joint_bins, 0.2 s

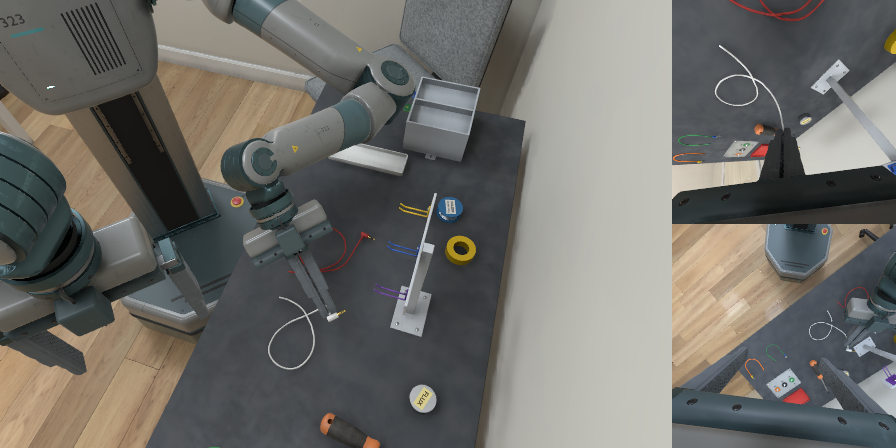R joints 105 7 -82 59 -82 106 -126, 705 -16 350, 0 0 -100, 0 100 0, 128. L joints 59 39 -63 119 28 -96 58, 691 214 134, 69 11 -72, 2 98 17, 2. Torso joints 686. Camera 963 111 846, -48 23 -85, 45 89 -2

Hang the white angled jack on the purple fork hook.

128 128 128 128 128 128 128 255 124 129 126 139 99 121 144 1 128
